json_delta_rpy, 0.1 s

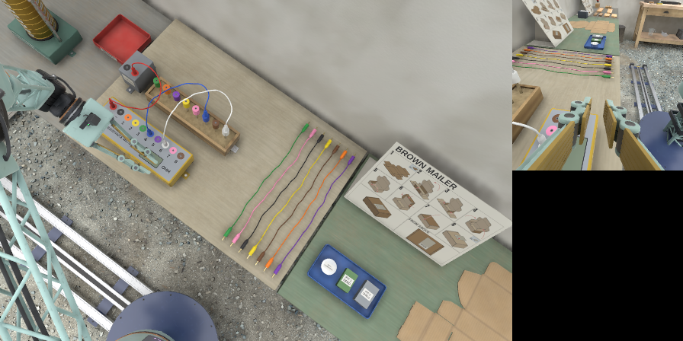R 539 378 160, 8 -84 -53, -100 -6 -6, 24. Camera 419 0 1282, 26 8 -96, 58 -81 9

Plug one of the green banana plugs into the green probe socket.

{"arm": {"position": {"x": 2.4, "y": -19.3, "z": -0.5}, "rotation": {"roll": 0.4, "pitch": 0.1, "yaw": -7.0}}}
